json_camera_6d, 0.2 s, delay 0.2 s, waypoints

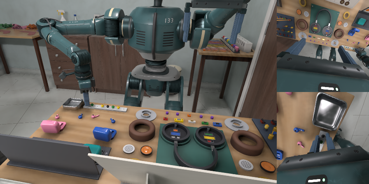R -238 44 851, -2 88 47, -35 -45 82, 21. L 186 -143 488, -1 88 47, -99 -9 15, 110. Base. Camera 1268, 1 -88 -47
{"right": {"position": [-0.238, 0.044, 0.851], "rotation": [-0.937, 0.145, -0.318, -0.349, -0.447, 0.824], "gripper": 0.021}, "left": {"position": [0.186, -0.143, 0.488], "rotation": [-0.170, 0.460, -0.872, -0.985, -0.087, 0.147], "gripper": 0.110}, "base": [0.000, 0.000, 0.000]}

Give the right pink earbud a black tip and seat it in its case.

{"right": {"position": [-0.238, 0.050, 0.854], "rotation": [-0.939, 0.148, -0.311, -0.344, -0.441, 0.829], "gripper": 0.021}, "left": {"position": [0.187, -0.143, 0.489], "rotation": [-0.170, 0.460, -0.872, -0.985, -0.087, 0.147], "gripper": 0.110}, "base": [0.001, 0.000, 0.000]}
